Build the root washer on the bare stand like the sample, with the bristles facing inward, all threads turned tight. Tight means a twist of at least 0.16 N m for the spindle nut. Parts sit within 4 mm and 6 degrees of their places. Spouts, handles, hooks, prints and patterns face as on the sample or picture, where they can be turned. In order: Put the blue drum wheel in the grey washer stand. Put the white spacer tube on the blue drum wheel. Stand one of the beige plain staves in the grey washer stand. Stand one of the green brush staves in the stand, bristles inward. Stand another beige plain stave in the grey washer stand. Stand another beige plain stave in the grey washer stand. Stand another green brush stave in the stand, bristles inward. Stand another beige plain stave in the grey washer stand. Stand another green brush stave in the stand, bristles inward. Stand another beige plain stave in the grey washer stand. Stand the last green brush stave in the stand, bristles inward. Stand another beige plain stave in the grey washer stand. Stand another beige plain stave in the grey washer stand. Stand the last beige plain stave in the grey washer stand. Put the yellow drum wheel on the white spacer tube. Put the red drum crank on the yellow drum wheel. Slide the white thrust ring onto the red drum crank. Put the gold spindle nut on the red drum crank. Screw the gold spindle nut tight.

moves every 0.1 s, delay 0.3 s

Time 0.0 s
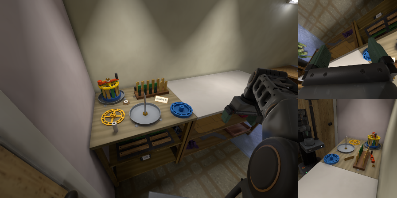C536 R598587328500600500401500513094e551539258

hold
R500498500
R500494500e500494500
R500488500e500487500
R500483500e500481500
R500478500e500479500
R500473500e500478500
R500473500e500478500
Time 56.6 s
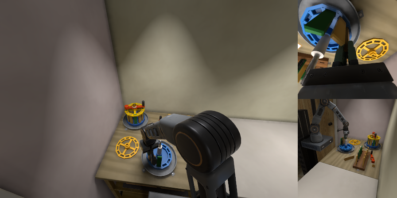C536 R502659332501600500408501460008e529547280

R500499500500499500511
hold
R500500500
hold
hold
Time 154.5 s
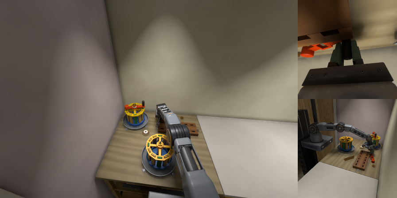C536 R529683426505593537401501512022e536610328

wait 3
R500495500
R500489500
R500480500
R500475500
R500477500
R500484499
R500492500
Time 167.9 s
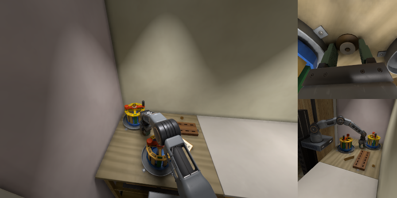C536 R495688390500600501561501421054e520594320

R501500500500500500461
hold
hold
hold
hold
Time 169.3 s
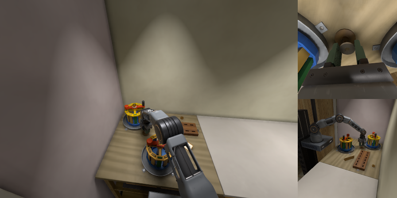C536 R496679387500600501559501419035e521586317

R512451474499509500500
R513450474499509500500
R513453472500509500500
R514458470500510500500
R516467465499512500500
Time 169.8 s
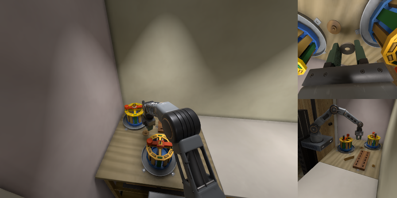C536 R502654375500600501546501411035e526564304

R519477461499513500500
R521491457499515499500
R522501454499515499500
R519509460499513500500
R515512469499511500500
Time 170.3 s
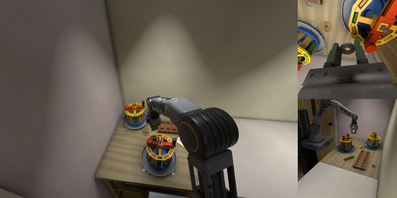C536 R510635358500600501528501404035e534548285

R509512480499507500500
R505509489500504500500
R502505496
hold
hold
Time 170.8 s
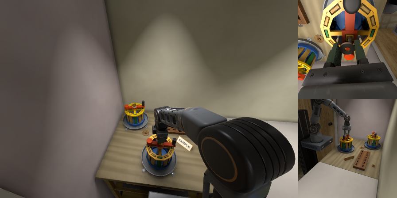C536 R518638341500600500508500400035e539542272

hold
hold
R500501500
R500503500
R500506500
R500509500
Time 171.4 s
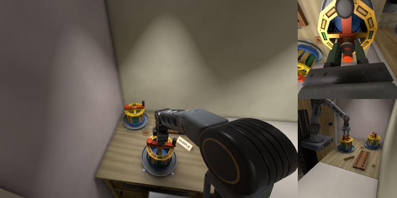C536 R519640339500600501506501400035e539542271

R500511500
R500511500
R500510500
R500508500
R500505500
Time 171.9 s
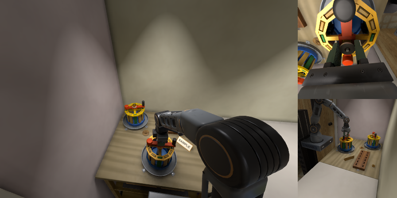C536 R519644339500600500506500400035e538543273

R500502500
hold
hold
R500501500500500500512
hold
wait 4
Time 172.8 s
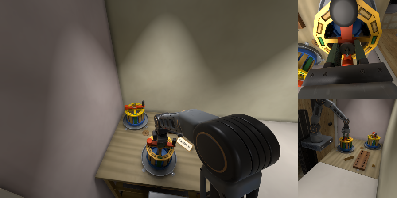C536 R518647339500600500506500400035e538543275

hold
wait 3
R501495500
R501489501500500500505
R504481505500498499500
R508477510500496497500
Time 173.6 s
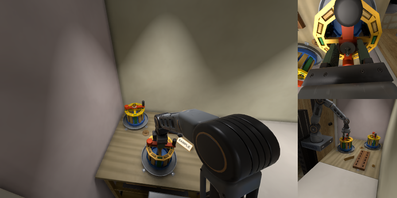C536 R518647339500600500506500400047e538543275

R515478520500493495500
R521483529501490494500
R527491538502488493500
R531497543502486492500
R533500546502485491500
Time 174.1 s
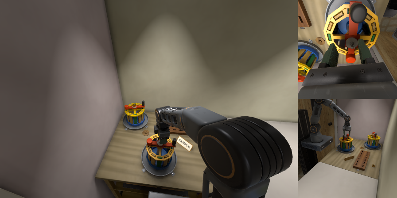C536 R522637343504600501511500401052e539543274

R533501547503485490500
R532504546504485491500
R531508545505485492500
R530514544505486492500
R529520543506487492500
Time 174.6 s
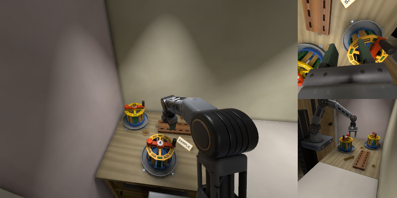C536 R538635365518598506535500406052e540548287

R528525542506487493500
R528528541506486494500
R527529541506486494500
R527529541506487493500
R527529542506487494500
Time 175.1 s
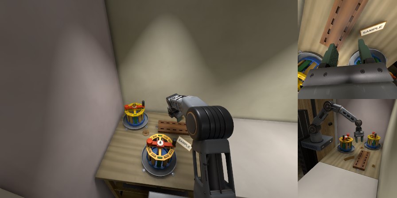C536 R552642385527595518555500417052e543558302

R526529541507487495500
R527529541507487495500
R526530541507487495500
R525530541507487495500
R524529539508487496500
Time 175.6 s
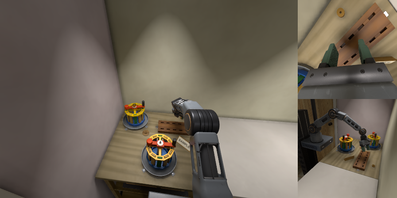C536 R568658409531588535575500434052e548575316

R521525534507489496500
R517522527505492497500
R510516517504494498500
R505511510
R502504505
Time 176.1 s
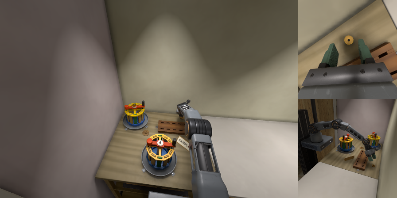C536 R580672427528582550587500451052e556599326

hold
R500500500
hold
hold
hold
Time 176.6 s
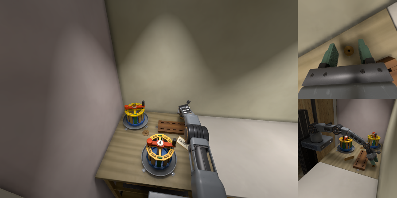C536 R584678434527579555590500457052e558610327

hold
R499504500
R499510501500499500500
R499517501
R500521501
R500519500
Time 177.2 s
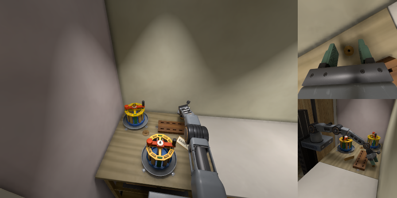C536 R584679434527579555590500457052e558610327

R500513500
R500506500
hold
hold
R500499500500500500460
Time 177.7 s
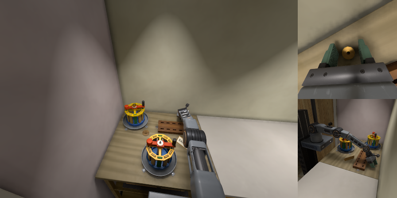C536 R584687434526579556591500458052e558618328

R500499500500500500460
R500500500500500500460
R500500500500500500460
R500500500500500500462
hold
hold
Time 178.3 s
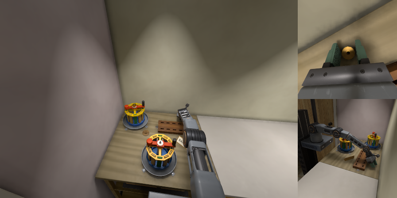C536 R584687434526579556591500458034e558619328

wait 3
R499496498
R497491495
R492484488500501500500
R486479480500502500500
R481473471500503500500
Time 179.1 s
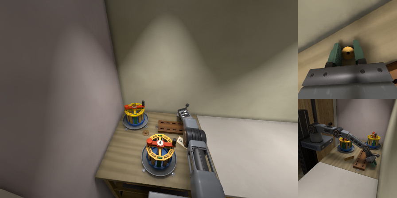C536 R584687434526579556591500458030e557618327

R477471465500503500500
R475470463500503500500
R474470462499503500500
R474470461499503500500
R474470461500503500500
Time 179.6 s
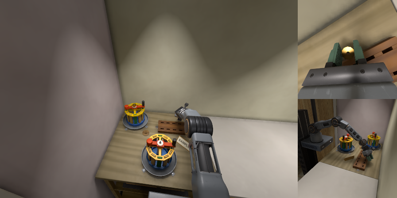C536 R574674420528578555589500454030e553591323

R474470461500503500500
R474470462499503500500
R474470462499504500500
R475470462499504500500
R475470462500503500500
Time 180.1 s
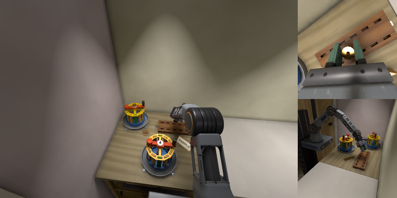C536 R561658400531578554587500450030e546566310

R474470462500503500500
R474470462499503500500
R474470461499504500500
R474471461
R474473462500503500500
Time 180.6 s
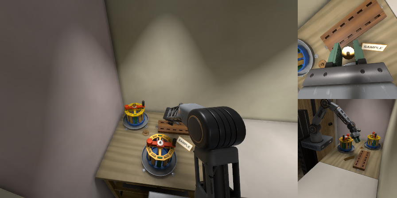C536 R547642380534578552584500445030e540551291

R473480461499504500500
R473489460499504500500
R472500460499503500500
R473508461500503500500
R476513466500503500500
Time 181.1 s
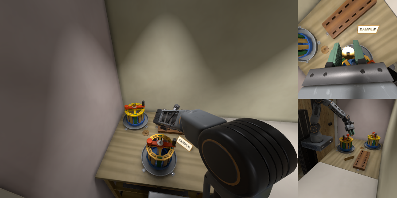C536 R535630362537578550581500441030e538542271

R481514474499503500500
R488513484
R494510491
hold
R499501499500500501500
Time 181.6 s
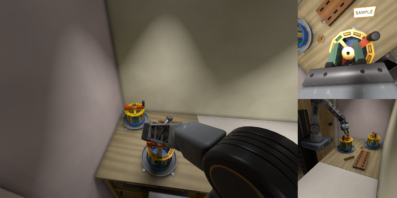C536 R522634343540578548577500437030e537541264

hold
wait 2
R500500500
R499502500
R499504500
R500505500
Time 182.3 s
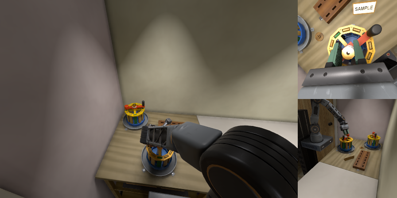C536 R520636341539579548577500437030e536541264

R500505500
R500504500
R500502500
R500501500
hold
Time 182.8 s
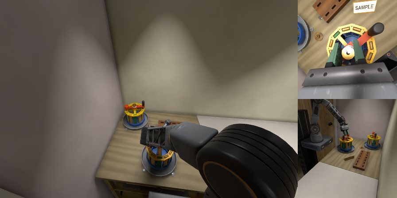C536 R520638341539579548577500437030e535541265

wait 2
R500501500
R500502500
R500503500
R500504500
R500504500
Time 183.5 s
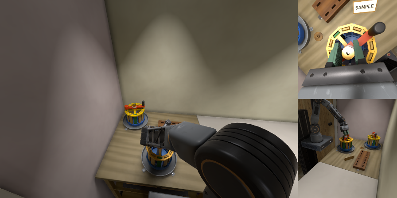C536 R520639341539579548577500437030e535541266

R500503500500500500514
hold
hold
R500501500
hold
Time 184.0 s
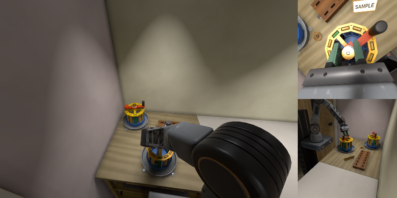C536 R520641341539579548577500437030e534542267

hold
hold
R500500500499502501500
R500500499498505502500
R500500499496510504500
R500500498494514506500
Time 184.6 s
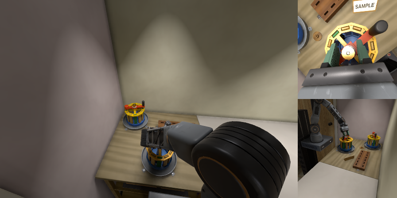C536 R520641341539579548577500437044e534542267

R500500498493516508500
R500501498493516508500
R500501498494517509500
R500501498494517509500
R499500498495517509500
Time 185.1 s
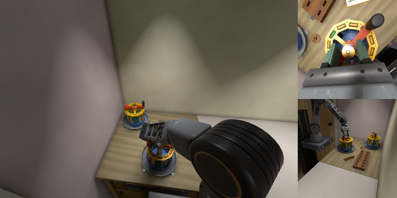C536 R520641341540585534564501423044e534542269

R499501498495517510500
R499502498496516510500
R499502499497516510500
R499502499497517510500
R498502499498517511500
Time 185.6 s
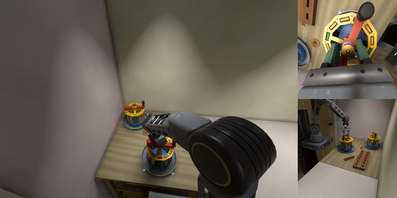C536 R520641340532594513537501407044e534543272

R498502499499517511500
R498502499499517511500
R499502500500516510500
R499502500500515509500
R499501500500511507500
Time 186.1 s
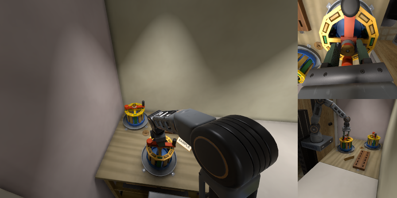C536 R519642339518598503511501401044e536543274

R499501500500507505500
hold
R500500500500501501500
hold
R500500500500500500460
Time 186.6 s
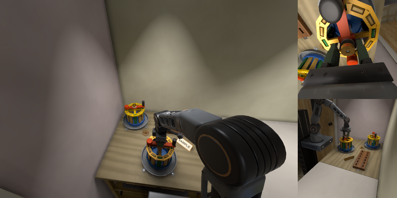C536 R519643339501600500484500401044e538543274

R500500500500500500460
R500500500500500500460
R500500500
R500500500500500500465
hold
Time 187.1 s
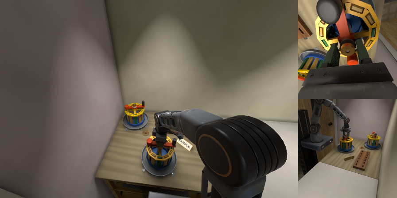C536 R519643339500600500483500401040e538543274

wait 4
R500500500500518500500
R500500500500536500500
R500500500500548500500
R500500500500554500500
R500500500500558500500
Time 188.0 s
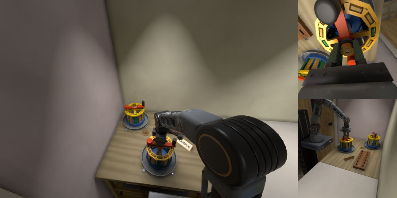C536 R519643339500600500481500402030e538543274

R500500500500558500500
R500500500500558500500
R500500500500558500500
R500500500500558500500
R500500500500558500500
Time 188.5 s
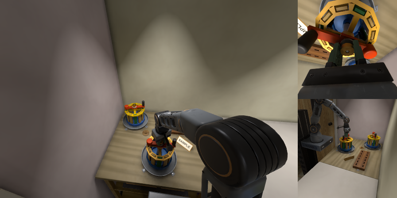C536 R518644339500600500406500465030e538543274

R500500500500557500500
R500500500500557500500
R500500500500558500500
R500500500500558500500
R500500500500558500500
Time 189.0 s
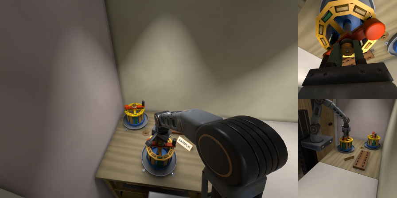C536 R518644339500600500417500555030e538543273

R500500500500558500500
R500500500500558500500
R500500500500556500500
R500500500500552500500
R500500500500544501500
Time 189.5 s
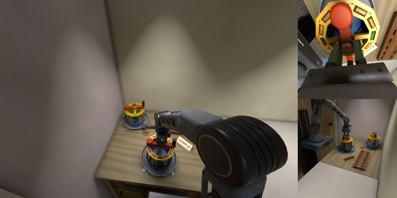C536 R518644339500600500516500599030e538543273

R500500500500527501500
hold
hold
hold
R500500500500500500512
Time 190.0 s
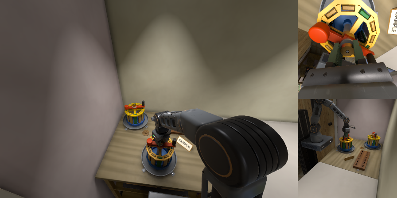C536 R519644339500600501583500556030e538543273

hold
hold
hold
hold
hold
R500500500500489500500
